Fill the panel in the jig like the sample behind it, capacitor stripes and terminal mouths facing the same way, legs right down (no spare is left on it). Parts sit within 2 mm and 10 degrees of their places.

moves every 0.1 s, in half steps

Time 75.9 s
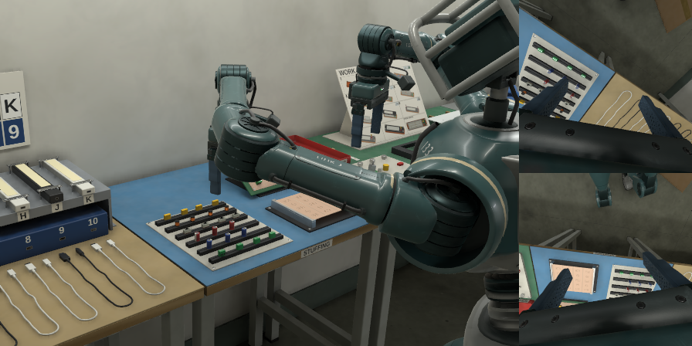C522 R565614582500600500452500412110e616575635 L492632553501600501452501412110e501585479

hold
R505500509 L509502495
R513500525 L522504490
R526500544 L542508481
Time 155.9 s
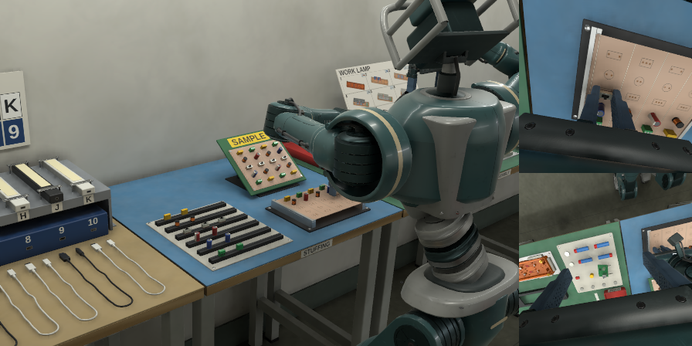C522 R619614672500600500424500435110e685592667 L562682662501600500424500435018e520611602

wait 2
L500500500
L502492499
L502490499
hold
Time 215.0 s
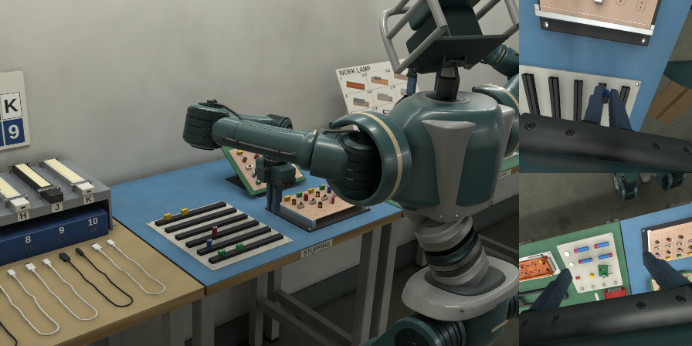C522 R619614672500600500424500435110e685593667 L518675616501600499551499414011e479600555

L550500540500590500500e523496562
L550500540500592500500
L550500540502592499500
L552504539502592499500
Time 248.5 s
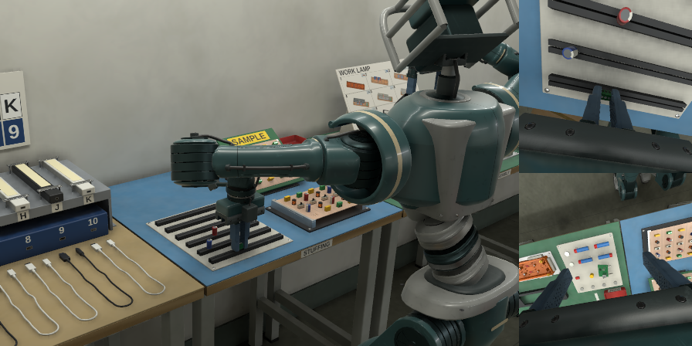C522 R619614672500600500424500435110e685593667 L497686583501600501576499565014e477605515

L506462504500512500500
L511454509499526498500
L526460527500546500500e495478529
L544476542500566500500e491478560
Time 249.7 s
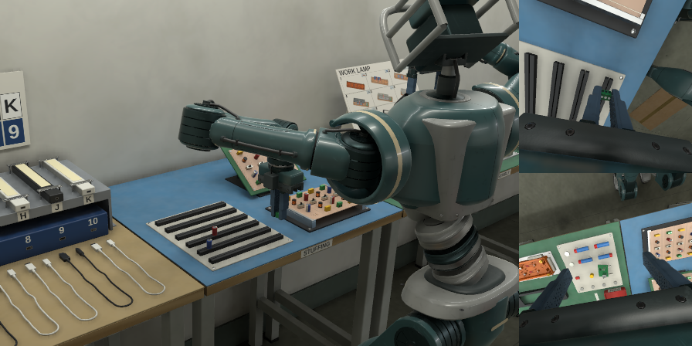C522 R619614672500600500424500435110e685593667 L521675606502600499565498424014e478599549

L547500543500592500500e522492569
L549500544500592500500
L547500545501590497500
L547500545501590497500
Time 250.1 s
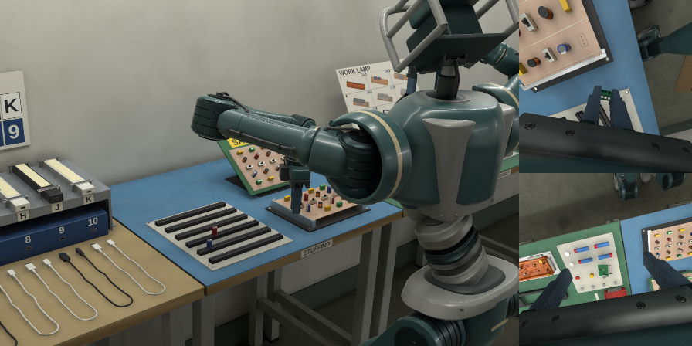C522 R619614672500600500424500435110e685593667 L532675616501600499501499400014e483598564

L547502545502592499500
L547506543502590499500
L541514539502580499500e532508550
L534522533500566500500
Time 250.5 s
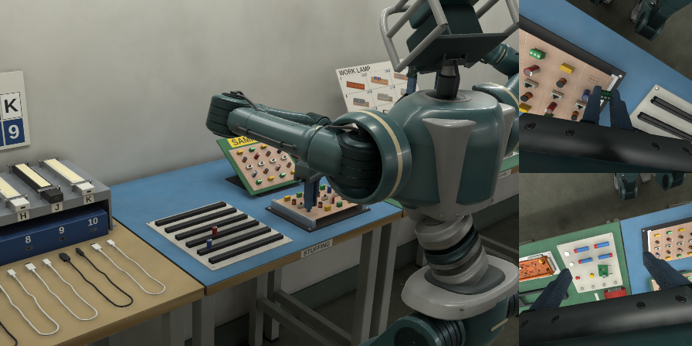C522 R619614672500600500424500435110e685592667 L542676626501600499438500421014e490600576

L522524520500540500500
L510520509502518499500
L503512503
L500506500
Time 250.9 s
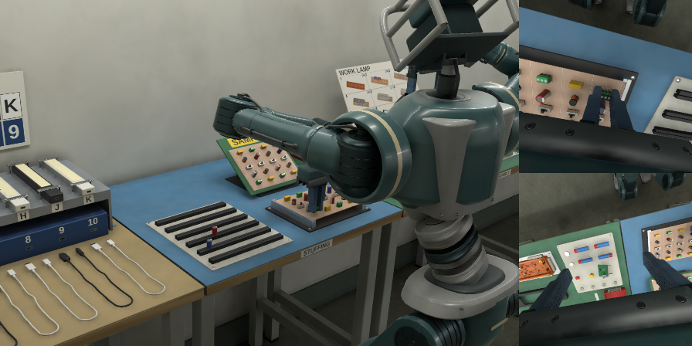C522 R619614672500600500424500435110e685592667 L545680629501600500424501435014e492603580

L500502500500500500500
hold
hold
L500506500500500500495
L500512500
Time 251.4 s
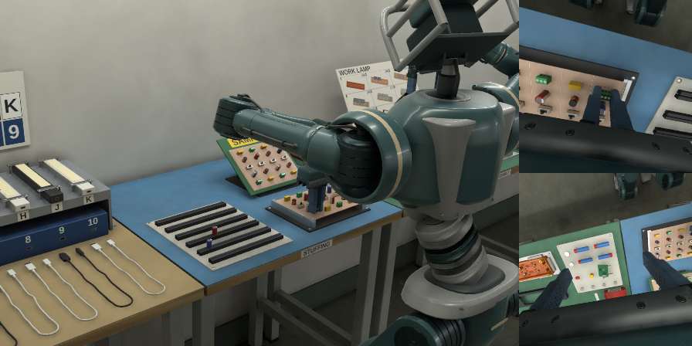C522 R619614672500600500424500435110e685592667 L545681629501600500424501435014e492603580

L500512500
L500508500
L500502500500500500504
L500500500
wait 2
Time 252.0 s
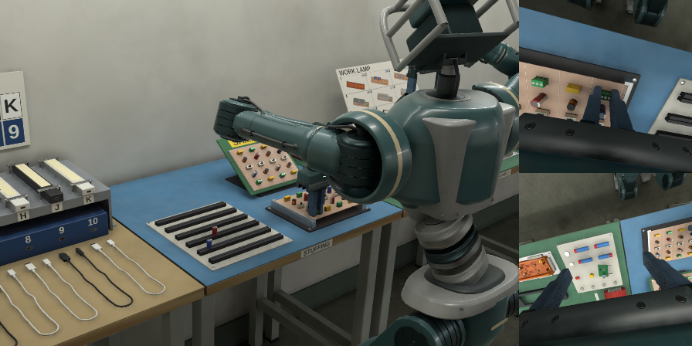C522 R619614672500600500424500435110e685592667 L545683629501600500424501435014e493604581

L500500500500500500510
L500500500500500500509
hold
hold
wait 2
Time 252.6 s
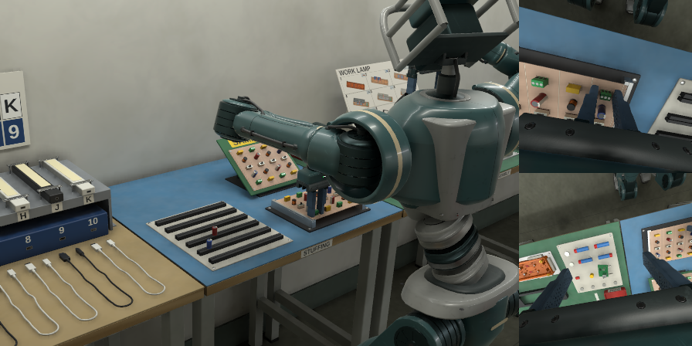C522 R619614672500600500424500435110e685592667 L545683629501600500424501435023e493605581

L500488500
L500474500
L500462500
L504454501500500500540
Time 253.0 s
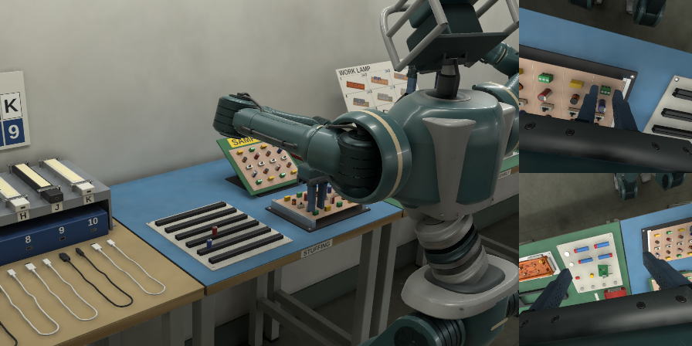C522 R619614672500600500424500435110e685592667 L545678629501600500424501435023e492602580

L522452509500500500540
L543458519500500500540
L553462524500500500540
L555462525500500500540
